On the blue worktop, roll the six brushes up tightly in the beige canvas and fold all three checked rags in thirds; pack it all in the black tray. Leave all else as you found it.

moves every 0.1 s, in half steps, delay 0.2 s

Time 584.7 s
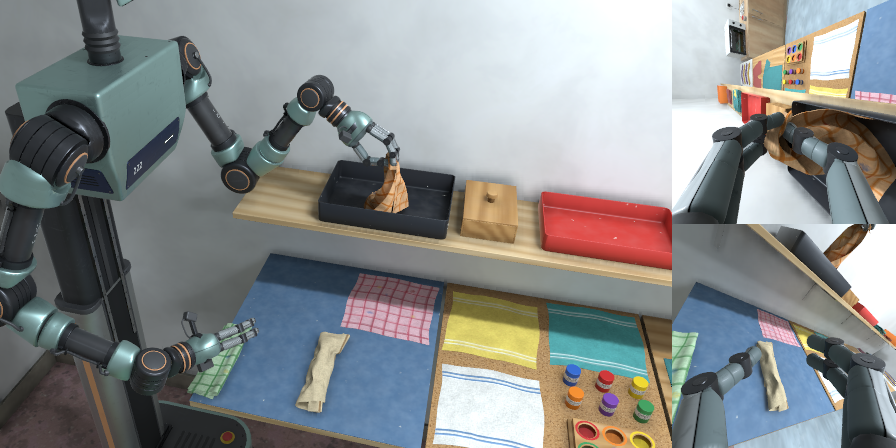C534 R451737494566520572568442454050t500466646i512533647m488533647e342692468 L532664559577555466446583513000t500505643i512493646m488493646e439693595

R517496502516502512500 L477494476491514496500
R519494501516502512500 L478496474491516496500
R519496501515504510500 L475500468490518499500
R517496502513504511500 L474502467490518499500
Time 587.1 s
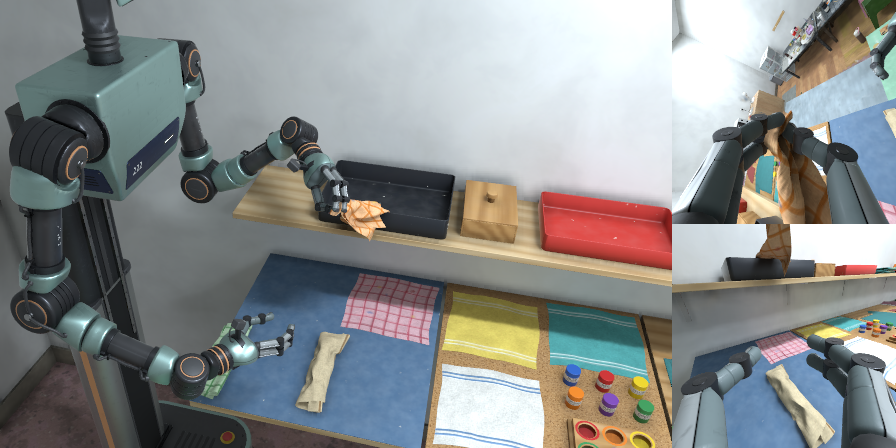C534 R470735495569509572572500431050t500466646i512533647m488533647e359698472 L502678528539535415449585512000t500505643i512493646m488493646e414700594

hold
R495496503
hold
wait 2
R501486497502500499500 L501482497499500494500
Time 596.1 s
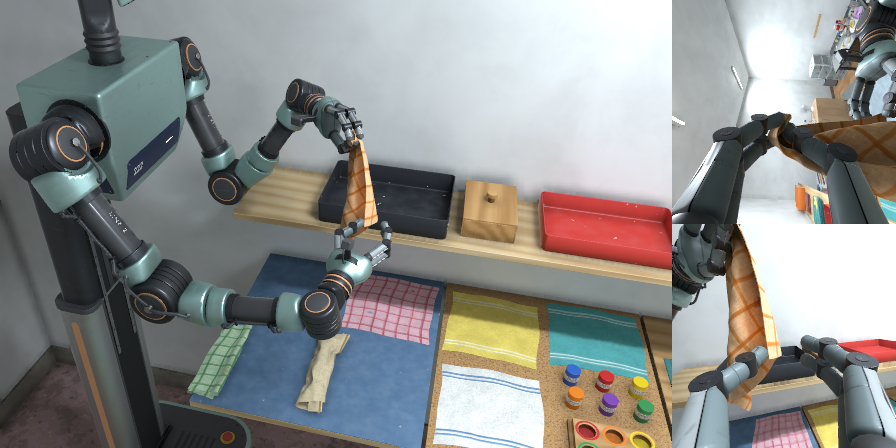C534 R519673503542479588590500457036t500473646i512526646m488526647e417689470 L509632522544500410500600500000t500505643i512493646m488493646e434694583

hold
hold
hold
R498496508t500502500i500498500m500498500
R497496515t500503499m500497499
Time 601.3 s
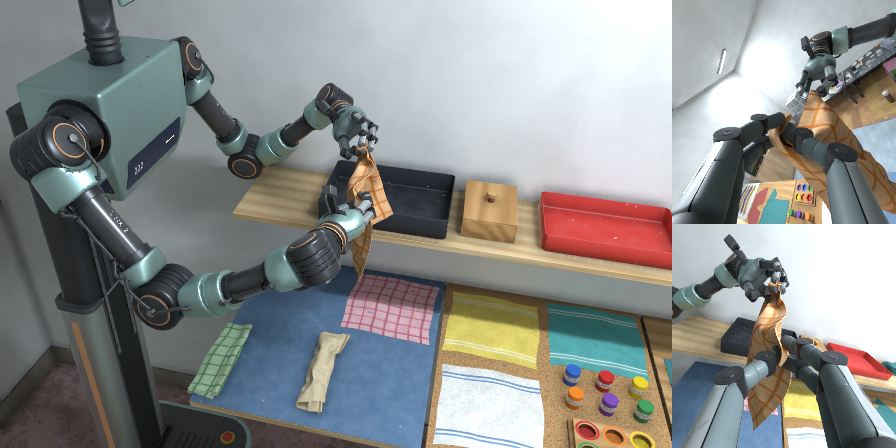C534 R512653496535514592588462472000t500493646i512504648m488502646e423682459 L515642531524501403440579486000t500505643i512493646m488493646e442690611

R492478491487498494500 L499508503494506517500
R493476495487500494500 L498508501494506517500
R492474498488502491500 L496508498494506517500
R493474500490502490500 L495508496494506517500
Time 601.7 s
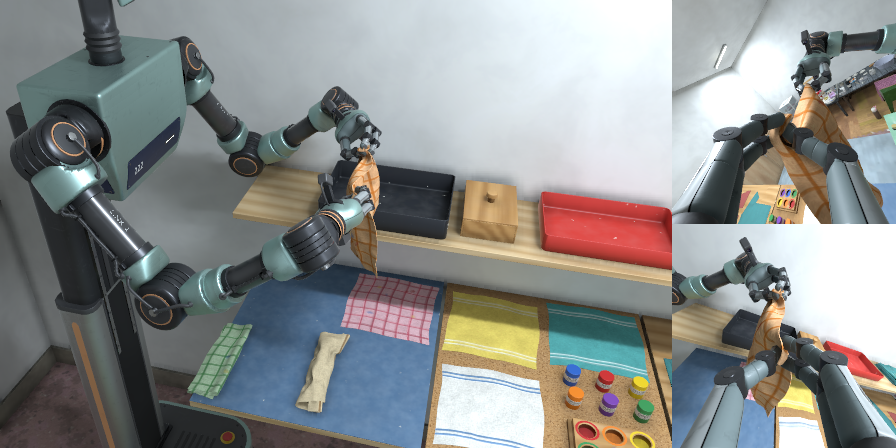C534 R511648493535522591587456477000t500493646i512504648m488502646e426679456 L516644532520500402429569486000t500505643i512493646m488493646e442689613

R492472502490504490500 L494508494494506517500
R493472504491506492500 L495508491496504516500m500510496
R495472507492506491500 L495506491494506517500
R494472510491506489500 L495508491494506517500
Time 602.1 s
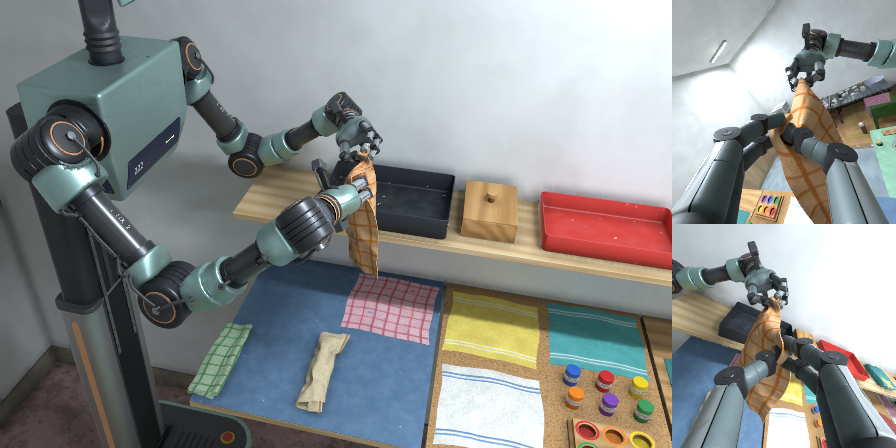C534 R510643494539527588583448479000t500493646i512504648m488501646e427678456 L515646531516498401420558486000t500505643i512493646m488493646e442690610

R494472510491504489500 L495508491494506517500
R494472510491504489500 L493508492494506517500
R495472512491506489500 L493508492494506517500
R494470513490506490500 L495508491494506517500
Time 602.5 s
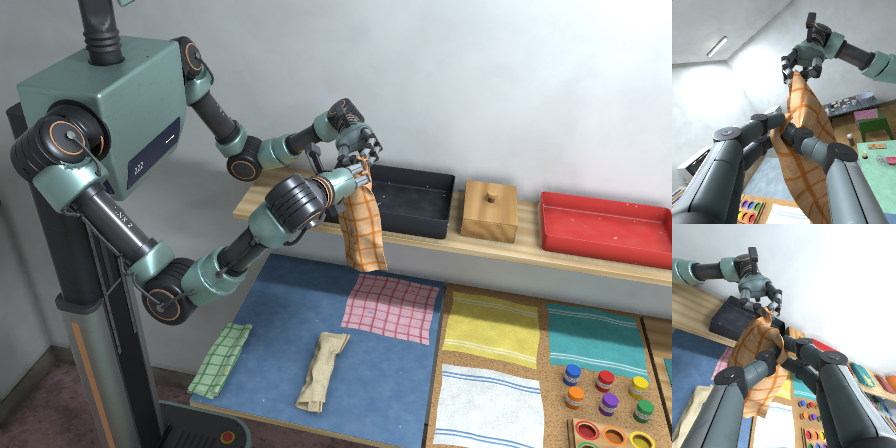C534 R509637495545529585578441479000t500493646i512504648m488501646e429677458 L515648529512495401412546487000t500505643i512493646m488493646e441691608

R494472513491506492500 L495508491496504516500
R495472512492506491500 L495508491494504517500
R494472510491506489500 L493508492494506517500
R494470510491506489500 L493508492494506517500
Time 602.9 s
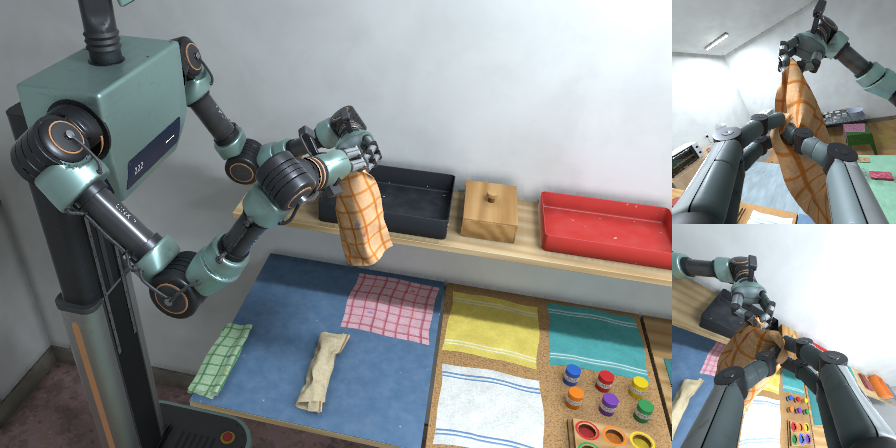C534 R509632498551531580572434480000t500493646i512504648m488501646e432676462 L514650527509492401407534489000t500505643i512494646m488493646e440692605

R494472510491506489500 L495508491494506517500
R494472513490504490500 L495508491494506517500
R494472513490504490500 L495508491496506516500t500490495
R495470512491506489500 L495508491496506516500
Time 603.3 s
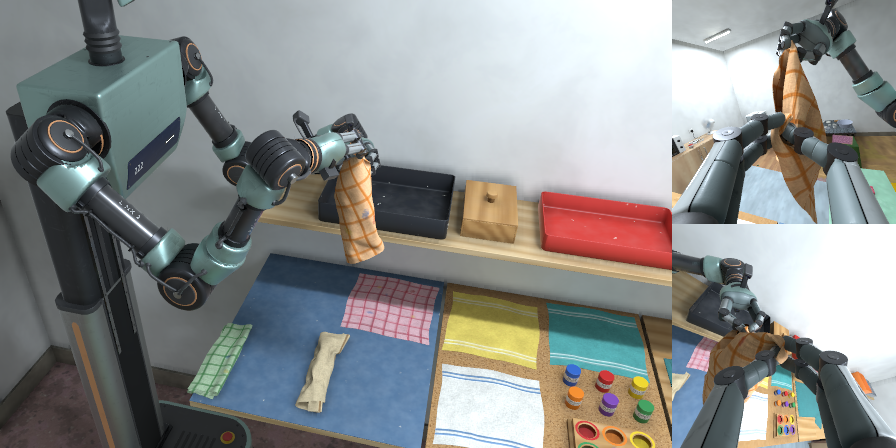C534 R509626500557532576566427482000t500493646i512504648m488501646e435674466 L513652525506488401402520492000t500505643i512494646m488493646e440692602

R494474510492506491500 L493508492494506517500
R494472510492506491500 L493508492494504517500
R495476507493504492500 L493508492495504515500
R494478506494502494500 L494506494497504511500i500510496
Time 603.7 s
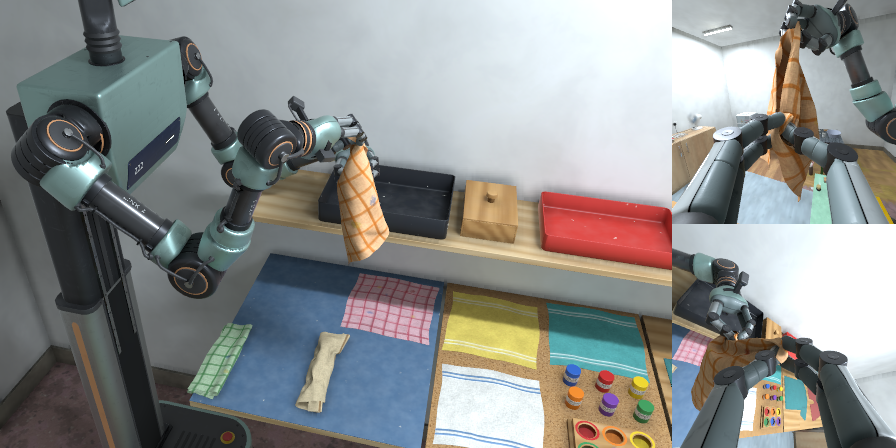C534 R508620502562533571559421485000t500493646i512504648m488501646e438671472 L512654524503484401400507496000t500505643i512494645m488493646e439693600

R495486503497502495500 L498506497499502505500t500495497i500505497m500505497
R496492500 Lt500505501i500496500m500497500
Lt500512503i500490501m500491501
L497500502t500512503i500489502m500490501
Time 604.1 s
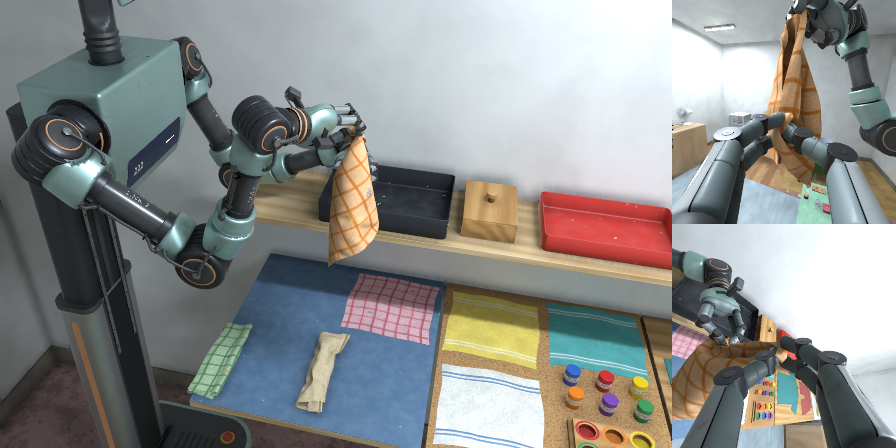C534 R508618504565533568556418487000t500493646i512503648m488501646e439670474 L512655522502481402400500498000t500506643i512494645m488493646e438693598

Lt500509502
Li500496500
Lt500501500i500499500
L497498502t500503500i500497500m500496500
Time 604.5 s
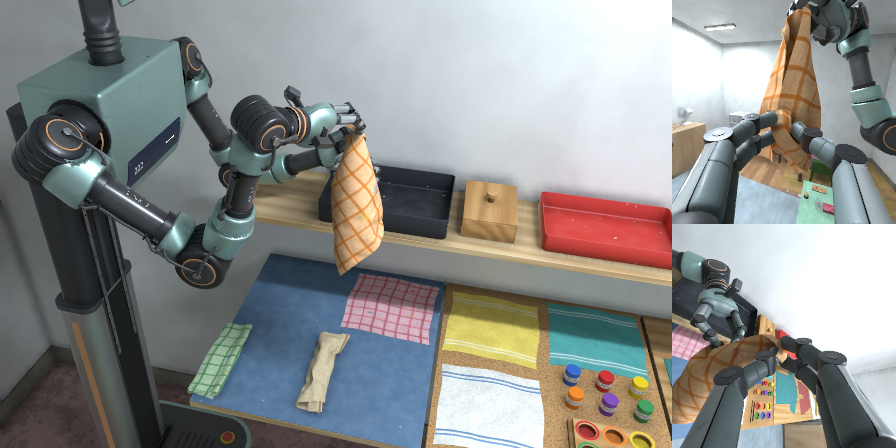C534 R508617503565533568556418486000t500493646i512503648m488501646e439670474 L512656522502482402400500498017t500518646i512483647m488484647e438693598

L498500508t500504500i500496500m500496500
L496504516
L495510528t500505500i500495500m500495500
L495516540t500503500m500497500
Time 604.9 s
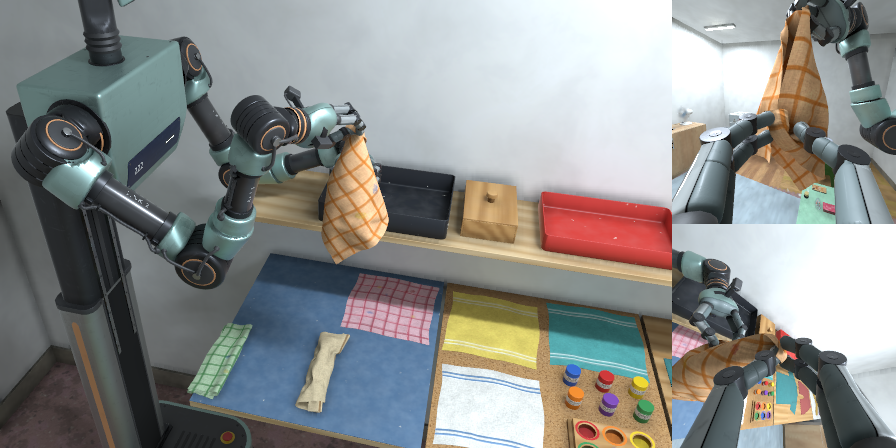C534 R508617503565533568556418486000t500493646i512503648m488501646e439670474 L512656524502482402400500498024t500521646i512480647m488480647e438693600

L495522547t500505500i500495500m500495500
L495524547t500503500
L496522537t500503500i500497500m500497500
L496518525m500498500
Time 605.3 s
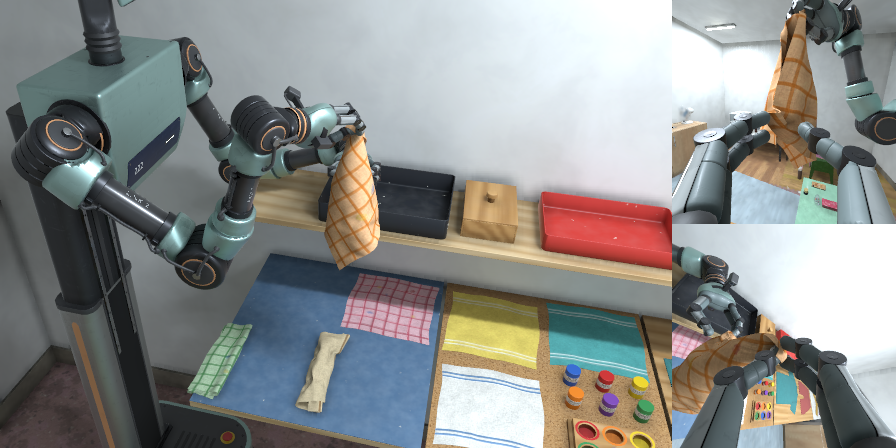C534 R508617503565533568556418486000t500493646i512503648m488501646e439670474 L512660532502482402400500498033t500526646i512476647m488476647e436693610

L495510512
hold
hold
hold
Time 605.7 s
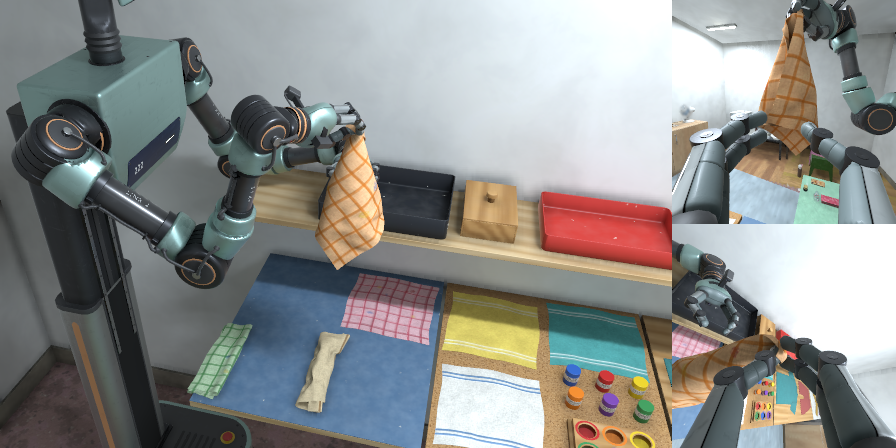C534 R508617504565533568556418486000t500493646i512503648m488501646e439670474 L511664537502482402400500498037t500528646i512473647m488473647e435693614

hold
hold
hold
L496496498
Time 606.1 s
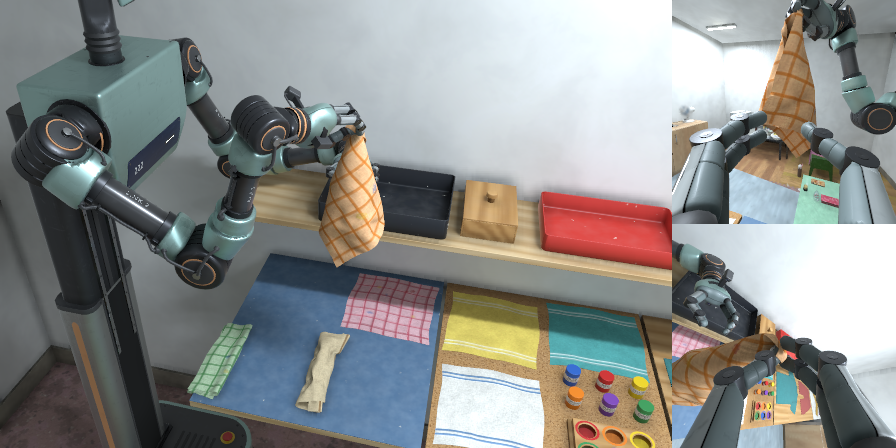C534 R508617503565533568556418486000t500493646i512503648m488501646e439670474 L511664537502482402400500498037t500528646i512473647m488473647e435693614

hold
hold
hold
hold
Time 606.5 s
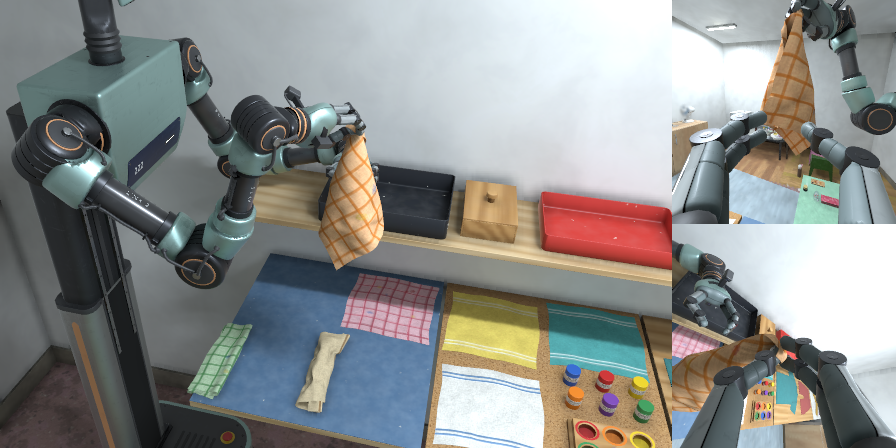C534 R508617503565533568556418486000t500493646i512503648m488501646e439670474 L511663537502482402400500498037t500528646i512473647m488473647e435693613

hold
hold
hold
hold
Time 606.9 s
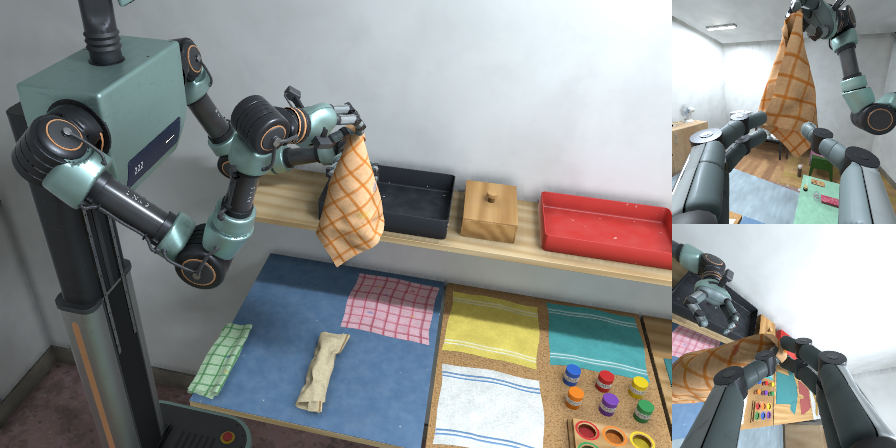C534 R508617504565533568556418486000t500493646i512503648m488501646e439670474 L511663537502482402400500498037t500528646i512473647m488473647e435693613

hold
hold
hold
hold
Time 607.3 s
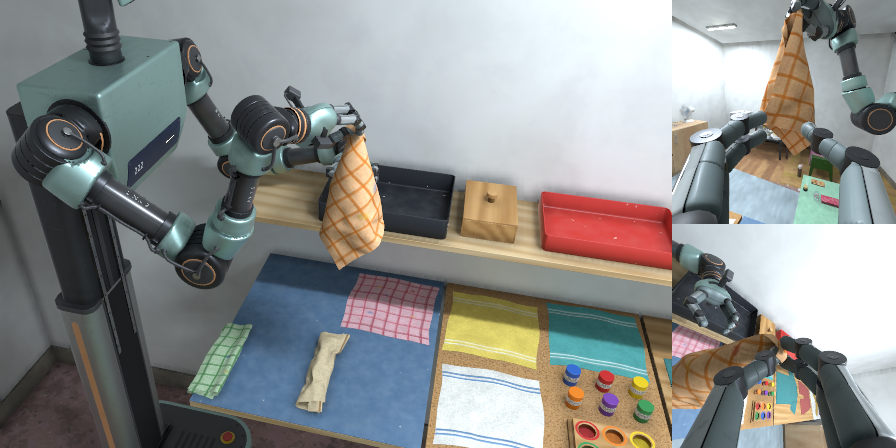C534 R508617503565533568556418486000t500493646i512503648m488501646e439670474 L511663537502482402400500498037t500528646i512473647m488473647e435693613

hold
hold
hold
L497498499
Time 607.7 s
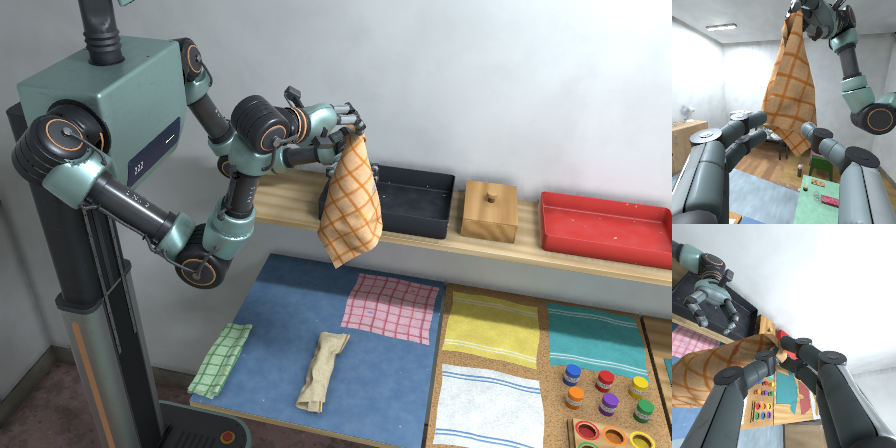C534 R508617503565533568556418486000t500493646i512503648m488501646e439670474 L511663537502482402400500498037t500528646i512473647m488473647e435693613

hold
hold
L497498499
hold
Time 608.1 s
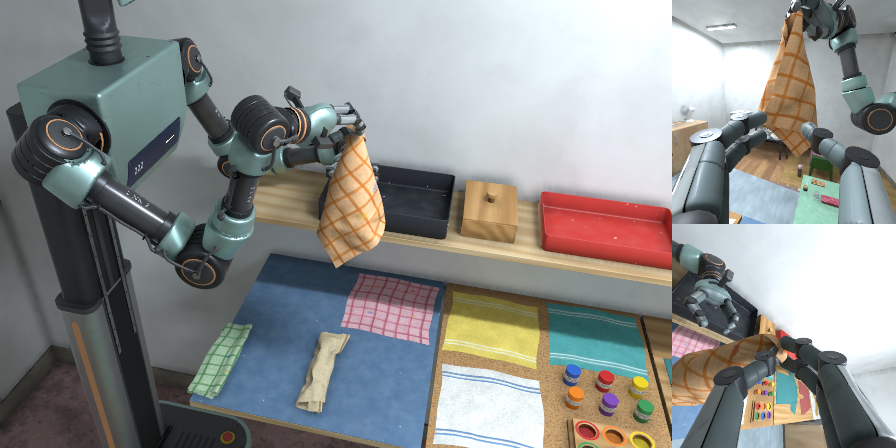C534 R508617503565533568556418486000t500493646i512503648m488501646e439670474 L511664537502482402400500498037t500528646i512473647m488473647e435693613

hold
hold
hold
hold
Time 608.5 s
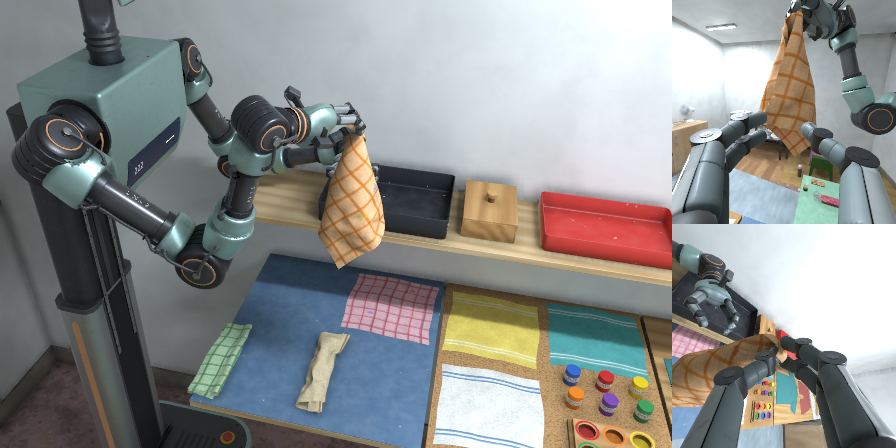C534 R508617503565533568556418486000t500493646i512503648m488501646e439670474 L511664537502482402400500498037t500528646i512473647m488473647e435693613

hold
hold
R496498500500498500500
R496498500501496497500 L496498500500502500500
R493498500501494497500 L494498501500504500500
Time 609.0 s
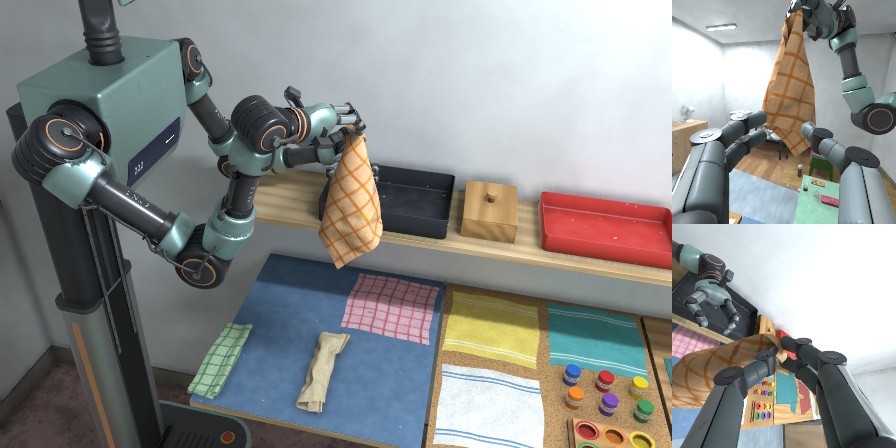C534 R508617504565533569556418487000t500493646i512503648m488501646e439670474 L511664537502482402400500498037t500528646i512473647m488473647e435693613

R490498499501492495500 L492498502500504500500
R488496500502488492500 L489498502500504500500
R487498501502486492500 L489498502500506500500
R487498501504482491500 L489498504500508500500
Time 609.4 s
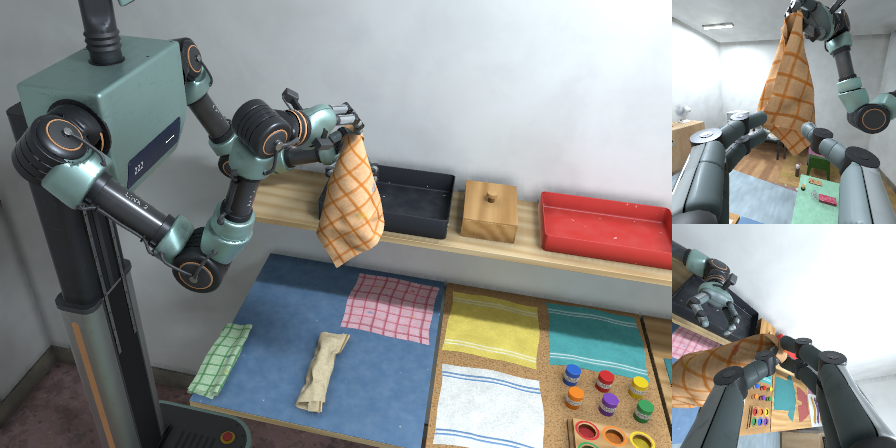C534 R507617504561530573553416489000t500493646i512503648m488501646e438671471 L510664537499482402400500501037t500528646i512473647m488473647e435692614

R485498502503480489500 L487498505500510500500
R483498503504478486500 L487498505500510500500
R483498503504476486500 L485498506500510500500
R481498504505474485500 L482498506500512500500
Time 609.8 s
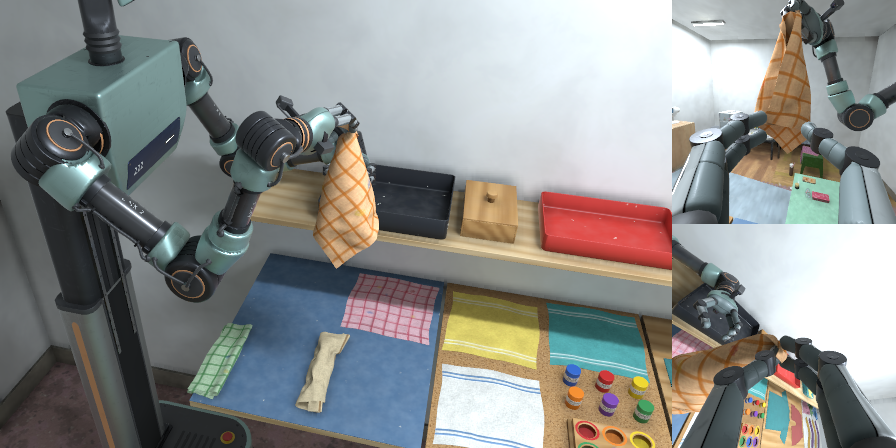C534 R504617505552523582548412495000t500493646i512503648m488501646e436672466 L508664538493482402400500507037t500528646i512473647m488473647e436692614

R481496504505472485500 L482498506500512500500
R481496504504472484500 L482498506499512498500
R480498505504472484500 L483498507501514497500
R480498505504470484500 L483498507500514500500
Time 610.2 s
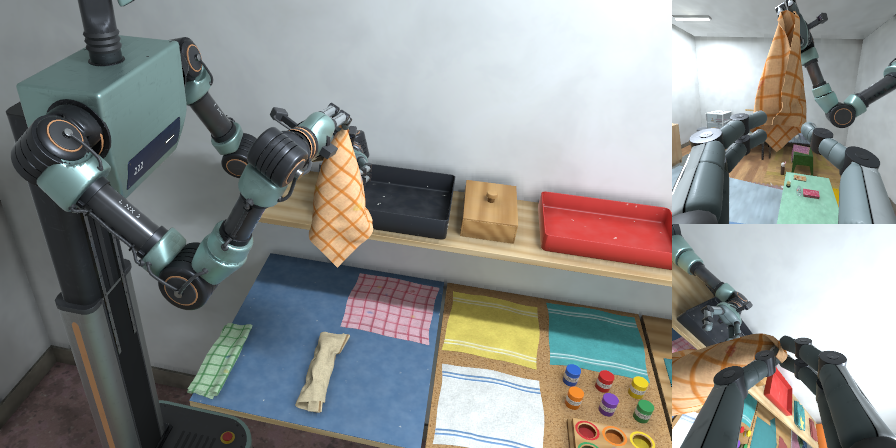C534 R500616506537516592538408500000t500493646i512503647m488501647e435673462 L505664540484482403401500516037t500528646i512473647m488473647e438691614

R480498505504470484500 L483498507500512500500
R480496505504472484500 L483498507500512500500
R481496507504472484500 L483498507500512500500
R481496507504474486500 L482498506500512500500
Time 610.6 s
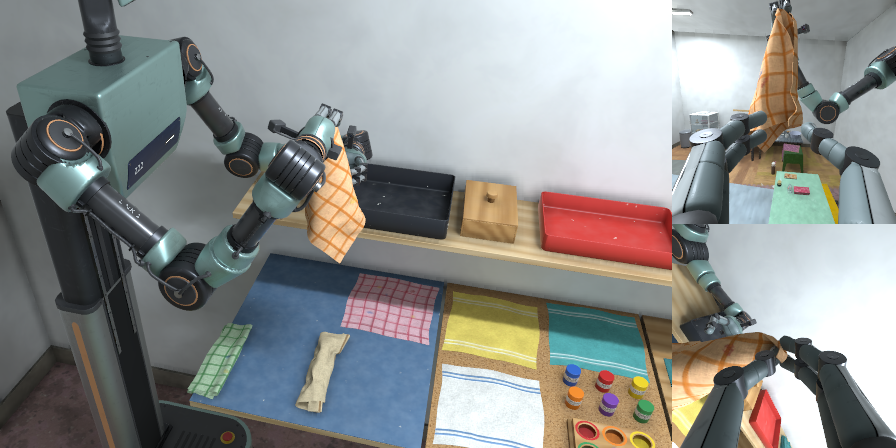C534 R496616507517509598526404504000t500493646i512503647m488501647e436671461 L501664541475482405403500525037t500528646i512473647m488473647e440690614

R482498506504476486500 L484498505500512500500
R484498505504476486500 L487498505500510500500
R484496505503478489500 L487498505502510499500
R486496504501482490500 L486498504502508499500
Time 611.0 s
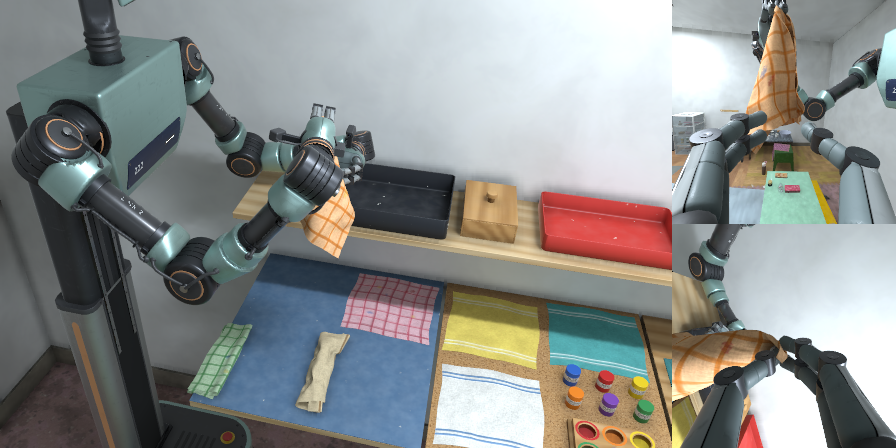C534 R492616508499505600514401505000t500493646i512503647m488501647e438669463 L498664543467482407406500534037t500528646i512473647m488473647e441690613

R488498503501484490500 L488498503500508500500
R488498503502488492500 L489498502
R490498503501490495500 L492498502500504500500
R494498501501492497500 L492498502500504500500
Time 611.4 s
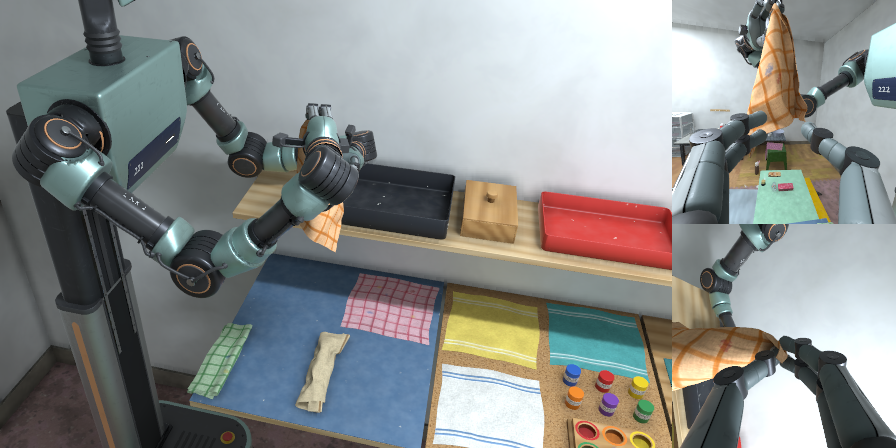C534 R490616509488504599507400505000t500493646i512502647m488501647e440667465 L496664544462482409408500539037t500528646i512473647m488473647e442690612

R496498500501496497500
hold
hold
hold
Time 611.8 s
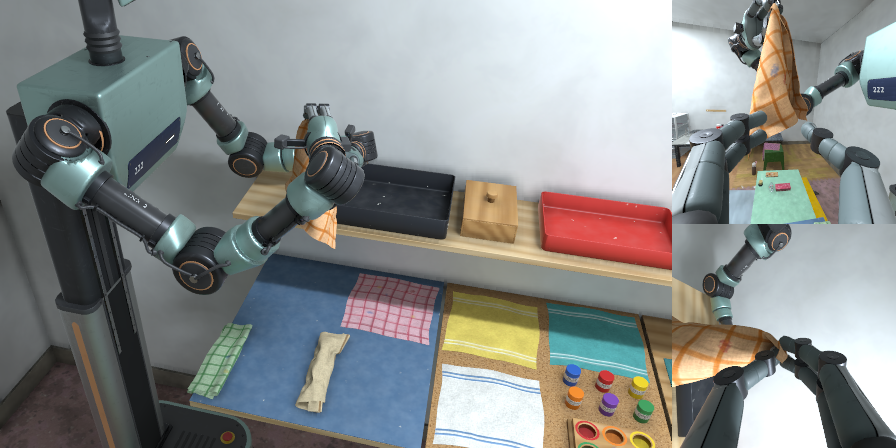C534 R490616509484504599505400505000t500493646i512502647m488501647e441666466 L496664544460482410408500540037t500528646i512473647m488473647e442690612

hold
R495498499
hold
hold
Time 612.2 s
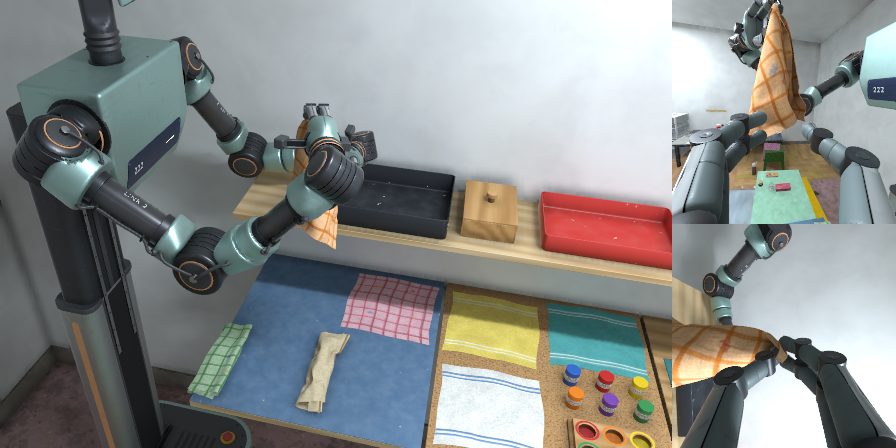C534 R489616509484504599505400505000t500493646i512502647m488501647e441666465 L496664544460482410408500540037t500528646i512473647m488473647e442690612

hold
hold
hold
hold
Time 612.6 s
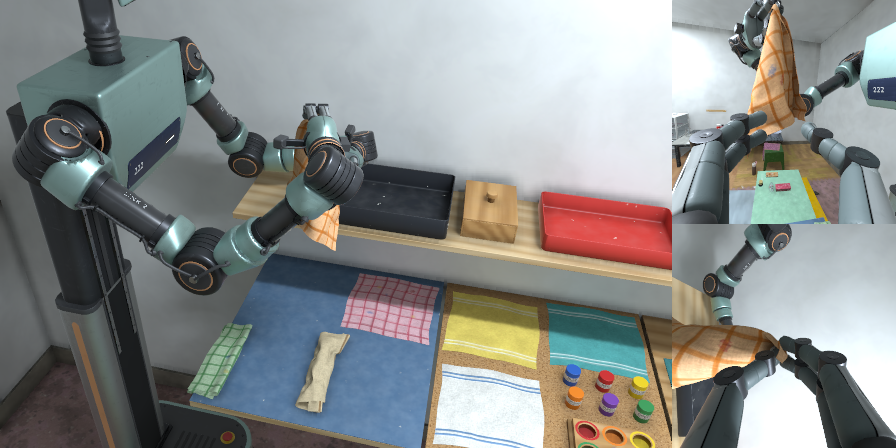C534 R489616509484504599505400505000t500493646i512502647m488501647e441666465 L496664544460482410408500540037t500528646i512473647m488473647e442690612

hold
hold
hold
hold
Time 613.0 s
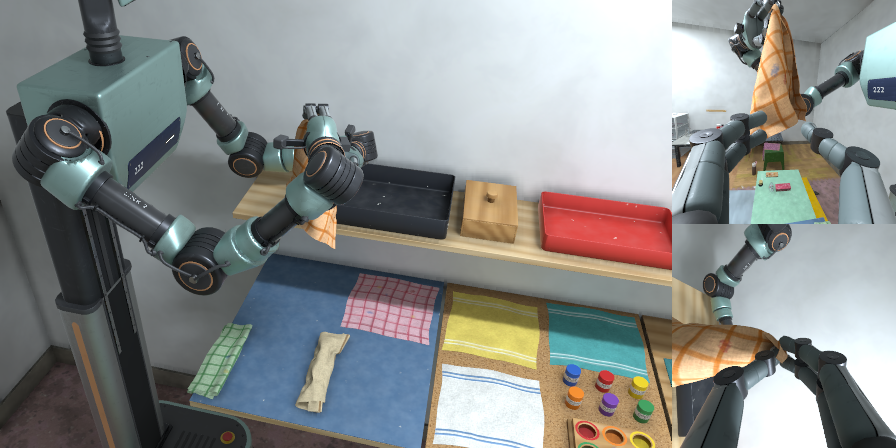C534 R489616509484504599505400505000t500493646i512502647m488501647e441666465 L496664544460482410408500540037t500528646i512473647m488473647e442690612

hold
hold
hold
hold
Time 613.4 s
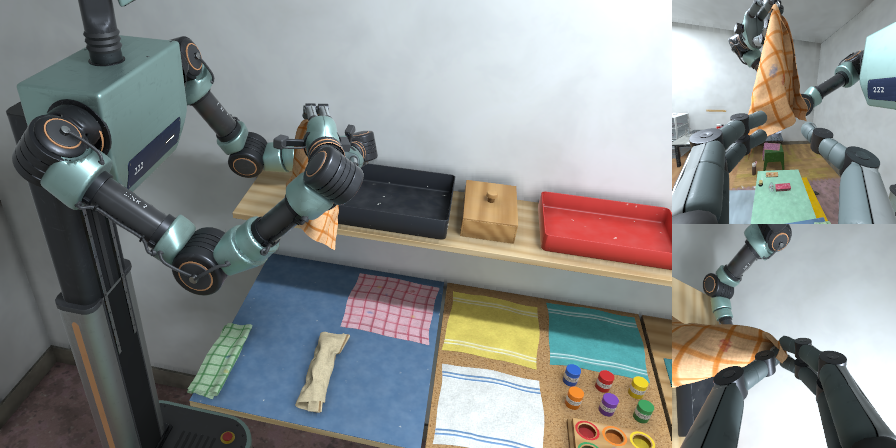C534 R489616509484504599505400505000t500493646i512502647m488501647e441666465 L496664544460482410408500540037t500528646i512473647m488473647e442690612

hold
hold
hold
hold
hold
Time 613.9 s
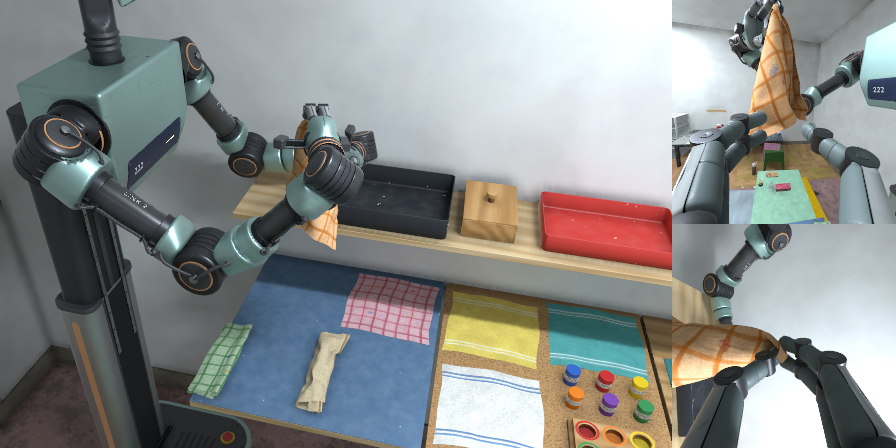C534 R489615509484504599505400505000t500493646i512502647m488501647e441666465 L496664544460482410408500540037t500528646i512473647m488473647e442690612

L484500496497494499500t500498500i500501500m500501500
L472504491493488500500t500495499i500504499m500504499
L462506490489482502500t500499500i500501500m500501500
L459504489489480502500i500501500m500501500
L458506487489480502500t500501500
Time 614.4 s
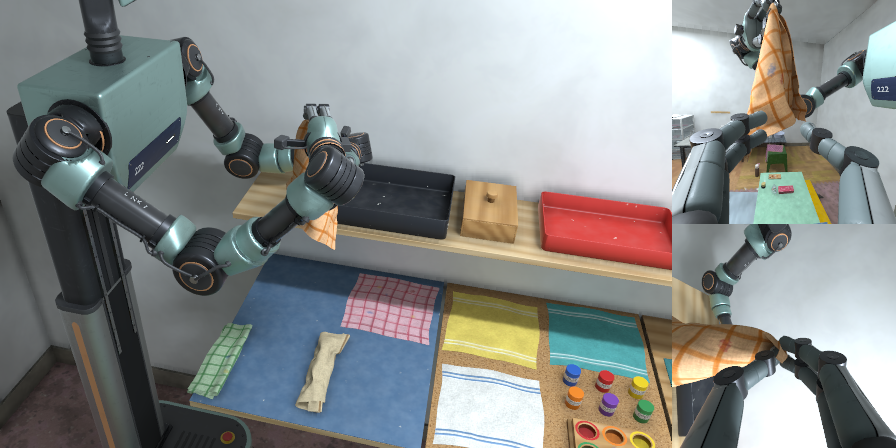C534 R490616509484504599505400505000t500493646i512502647m488501647e441666465 L493665543466479408406501535033t500525645i512475646m488475646e434693615

L460506486489480502500
L460508486490480503500
L460508486489480502500
L458506487489480502500
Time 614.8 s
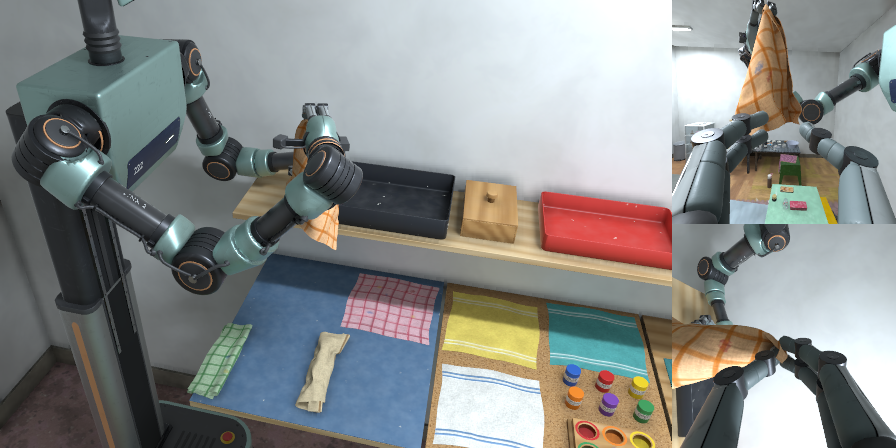C534 R489615509484504599505400505000t500493646i512502647m488501647e441666465 L484666540481471406402502519034t500526645i512475647m488475647e418696617

L460504486489480502500
L462504483489480502500
L466500478489482502500
L471496470492486502500
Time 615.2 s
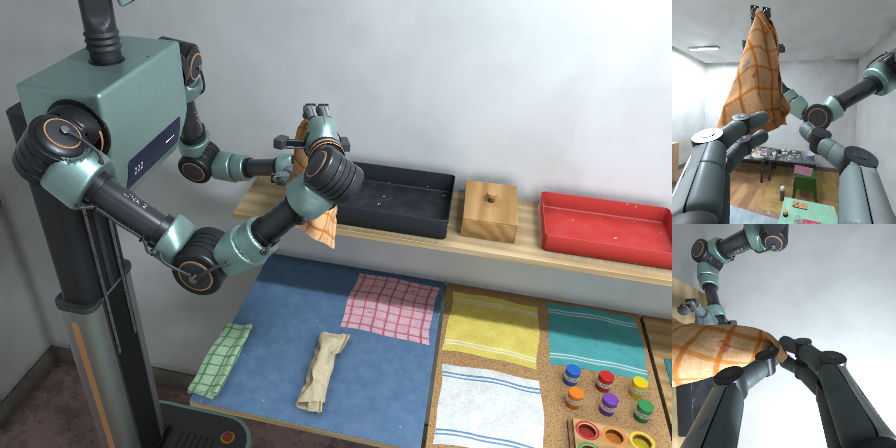C534 R489615509484504599505400505000t500493646i512502647m488501647e441666465 L477667537496464407400501504034t500526645i512475647m488475647e401698615

L476492463496492500500
L486488464
L495488471500500500500
L499492482
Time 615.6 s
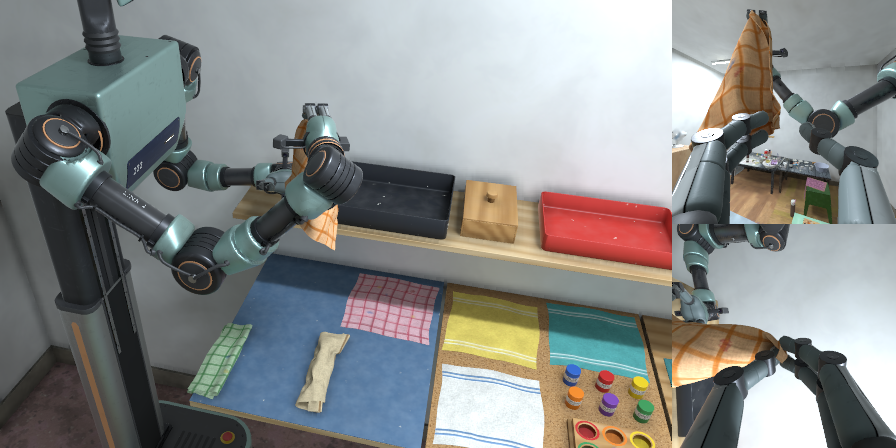C534 R489615509484504599505400505000t500493646i512502647m488501647e441666465 L471666530505459409400500495034t500526645i512475647m488475647e392699603

hold
R497498502
hold
hold
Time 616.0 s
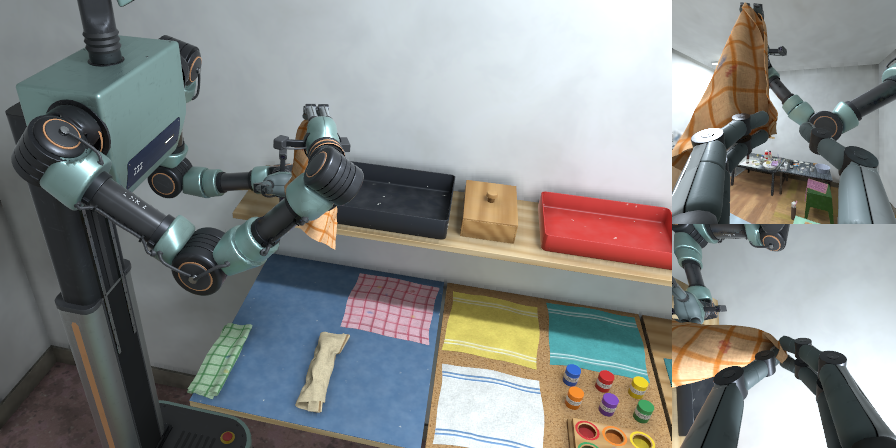C534 R489616509484504599505400505000t500493646i512502647m488501647e441666465 L472665527505459409400500495034t500526645i512475647m488475647e392699599

hold
hold
hold
hold
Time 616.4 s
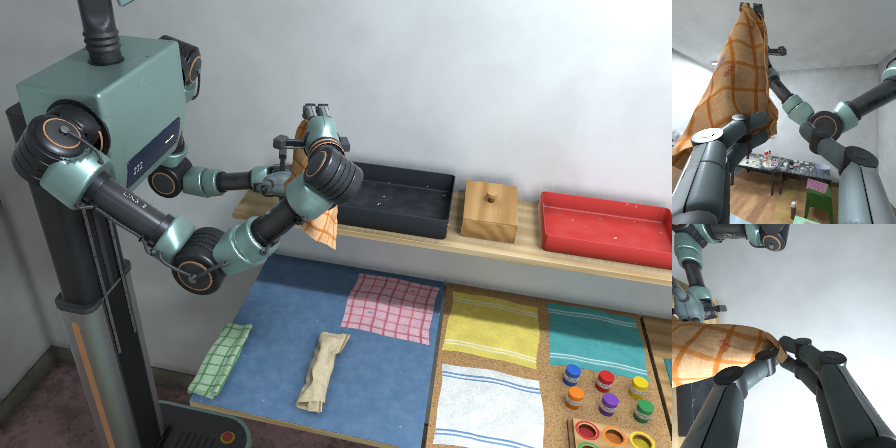C534 R489616509484504599505400505000t500493646i512502647m488501647e441666465 L471665527505459409400500495034t500526645i512475647m488475647e392699599

hold
hold
hold
hold
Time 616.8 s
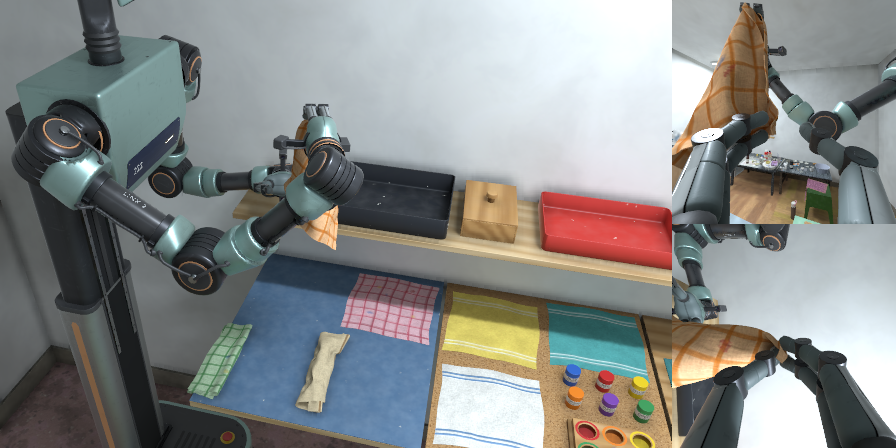C534 R489616509484504599505400505000t500493646i512502647m488501647e441666465 L471665527505459409400500495034t500526645i512475647m488475647e392699599

L500494493t500498500i500502500m500503500
L503492485t500496499i500503499m500503499
L503492482t500497500i500503500m500503500
L502492483t500497500
L500492484t500493498i500505499m500506499
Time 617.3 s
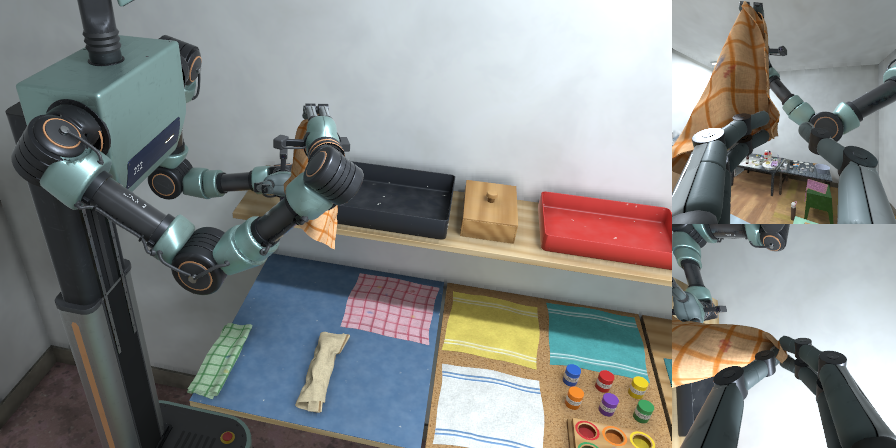C534 R489616509484504599505400505000t500493646i512502647m488501647e441666465 L472664525505459409400500495029t500524645i512477646m488477646e392699595

L500492488t500496500i500505500m500505500
L500496493t500496500
L501498497i500503501m500503501
L503498501t500497501i500504501m500504501
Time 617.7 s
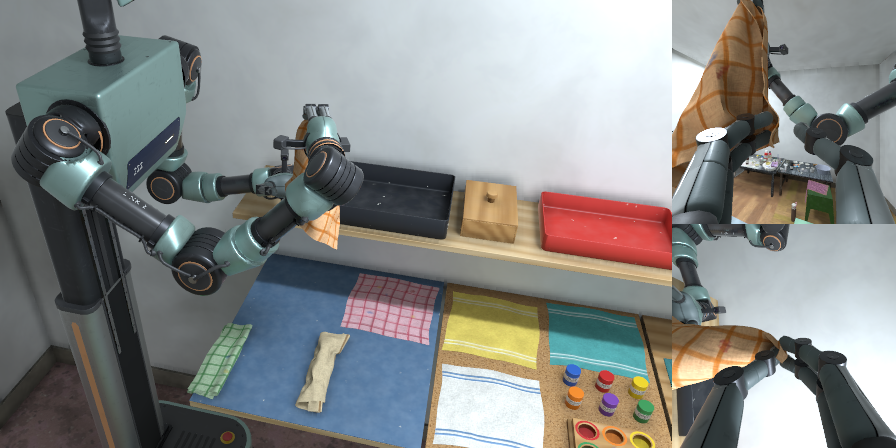C534 R489616509484504599505400505000t500493646i512502647m488501647e441666465 L473663522505459409400500495020t500518644i512481646m488482646e393699591

L504498502t500497501i500505500m500505500
Lt500496501i500506500m500506500
L501498502t500495500i500506500m500506500
L503498501t500494500i500505500m500505500
